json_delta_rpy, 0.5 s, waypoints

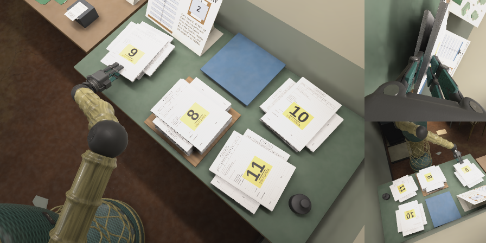R 817 357 73, 93 11 -35, 35 4 94, 20. Base. Camera 568 -405 1160, 22 28 -93, 67 -74 -7

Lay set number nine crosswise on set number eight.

{"arm": {"position": {"x": -8.3, "y": -1.0, "z": 64.6}, "rotation": {"roll": 1.6, "pitch": -11.3, "yaw": -0.2}, "grip": 0.00}}
